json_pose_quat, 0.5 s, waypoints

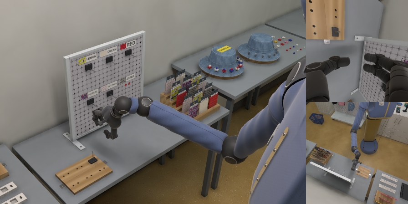R 894 -476 938, 53 -26 -81, 73 -35 59, 34, tips 0 -29 158, 15 27 160, -15 28 160. Base. Camera 221 834 2076, 26 -79 -56, -94 -34 5
{"arm": {"position": [0.894, -0.476, 0.938], "rotation": [0.261, 0.805, 0.507, 0.162], "gripper": 0.034, "thumb": [0.000, -0.029, 0.158], "index": [0.015, 0.027, 0.160], "middle": [-0.015, 0.028, 0.160]}, "base": [0.000, 0.000, 0.000]}

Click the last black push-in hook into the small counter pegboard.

{"arm": {"position": [0.915, -0.408, 0.864], "rotation": [0.126, 0.838, 0.526, 0.074]}}
